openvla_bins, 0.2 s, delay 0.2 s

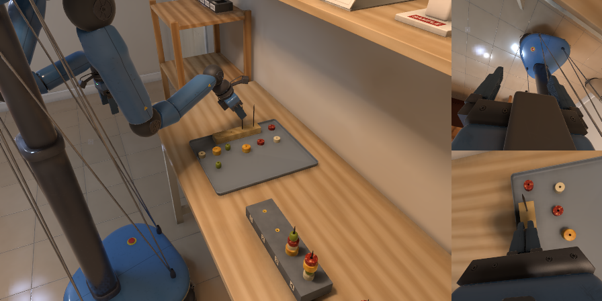R 64 -145 1377, 49 55 68, 41 54 -74, 7. L -478 -184 1419, 4 80 60, 60 46 -65, 94. Base. Camera 816, -4 -80 -60

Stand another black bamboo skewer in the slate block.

127 112 108 128 129 129 1 128 128 128 128 128 128 255 128 128 128
